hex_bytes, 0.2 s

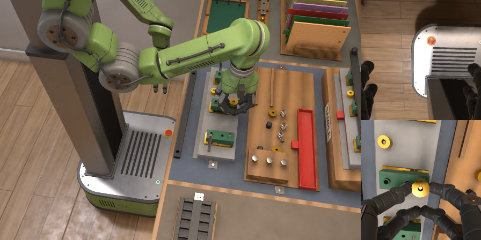R 144 800 587, 0 100 0, 100 0 -2, 19, tips 18 -18 147, 18 18 146, -18 6 143, -18 -7 143. L -74 1090 954, 0 100 0, -16 0 -99, 126, tips 18 74 147, 18 -74 147, -18 -74 147, -18 74 147. Base. Camera 1692, -1 83 56, 100 1 0

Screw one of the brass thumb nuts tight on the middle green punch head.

8007C77F4806800A73F507FE79A82A8008908408008108108007F280E800800800800800800000800800800800800800800800800800800800800800800
